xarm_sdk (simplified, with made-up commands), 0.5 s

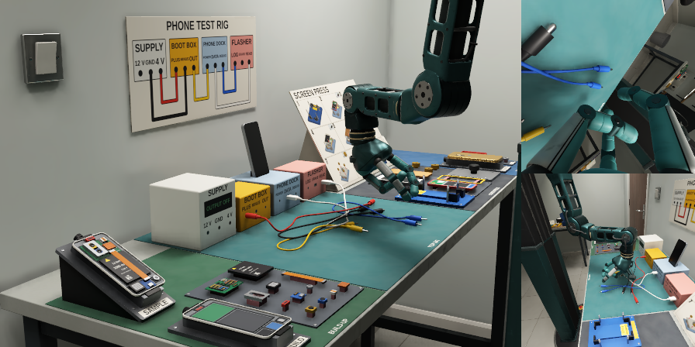R 244 -142 63, -71 -4 -71, -71 -4 71, 37, tips 0 29 106, 22 13 153, -22 13 152. Base. Camera -381 1265 454, 57 -79 -22, -81 -59 -1
arm.set_servo_cartesian([243.9, -142.1, 62.6, 135.0, -0.1, -86.9])
arm.set_gripper_position(214)
arm.move_thumb(0.0, 29.5, 106.1)
arm.move_index(22.3, 12.9, 152.7)
arm.move_middle(-22.1, 12.8, 152.1)
base.move(0.0, 0.0, 0.0)

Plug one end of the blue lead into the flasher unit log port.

arm.set_servo_cartesian([227.3, -135.4, 58.8, 134.4, 0.1, -97.6])
arm.move_thumb(0.0, 29.4, 106.2)
arm.move_index(21.9, 13.3, 152.7)
arm.move_middle(-22.0, 12.7, 152.2)
base.move(0.1, 0.0, 0.0)
